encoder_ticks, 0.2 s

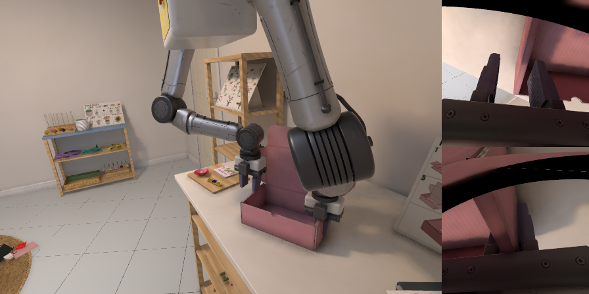R joints 7 25 -59 82 20 -66 15, 280 -151 831, 0 0 -100, 60 -80 0, 9. L joints -24 6 -42 103 -12 -84 78, 133 42 909, -2 4 -100, 58 -82 -4, 38. Torso joints 654. Base. Camera -136 -646 1293, 23 92 -31, 96 -27 -7
2122,2330,1376,2986,2275,1302,2219,9,1773,2120,1573,3225,1910,1095,2934,38,654,0,0,2048

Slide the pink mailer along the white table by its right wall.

2133,2317,1379,2967,2279,1303,2216,8,1743,2180,1549,3291,1920,1081,2877,78,654,0,0,2048
